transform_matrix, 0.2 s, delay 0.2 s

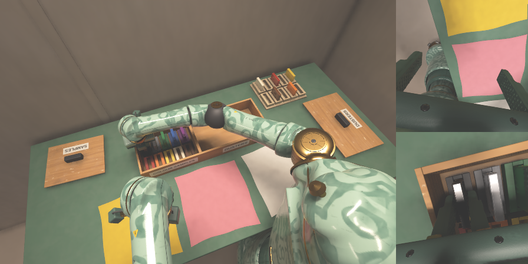R 660 -369 49, 10 -24 -97, -91 -41 1, 19. L 475 -31 256, 0 0 -100, 0 -100 0, 110. Base. Camera 356 78 870, 8 -54 -84, -99 -9 -4
right matrix: 0.403 -0.910 0.099 0.660 -0.878 -0.415 -0.237 -0.369 0.257 0.008 -0.966 0.049; gripper: 0.019
left matrix: 1.000 -0.001 -0.002 0.475 -0.001 -1.000 0.000 -0.031 -0.002 0.000 -1.000 0.256; gripper: 0.110
base: 0.000 0.000 0.000

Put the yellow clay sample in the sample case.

right matrix: 0.403 -0.910 0.100 0.659 -0.878 -0.415 -0.237 -0.370 0.257 0.008 -0.966 0.089
left matrix: 1.000 -0.001 -0.002 0.475 -0.001 -1.000 0.001 -0.031 -0.002 -0.001 -1.000 0.256
